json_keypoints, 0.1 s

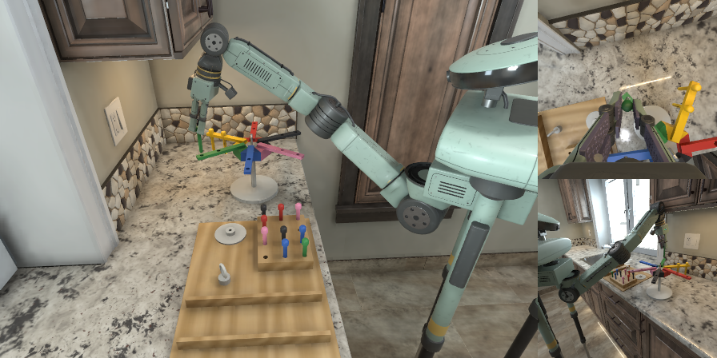R 837 204 286, 28 13 -95, 40 -92 -1, 16. Base. Camera 146 832 654, 49 -70 -52, -82 -57 -2
{"arm": {"points": [803.4, 188.5, 400.4, 829.5, 220.6, 286.3, 843.8, 187.2, 285.9]}, "base": [0.0, 0.0, 0.000]}

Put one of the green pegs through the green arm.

{"arm": {"points": [804.9, 187.5, 396.3, 832.3, 217.3, 282.2, 844.8, 188.2, 282.0]}}
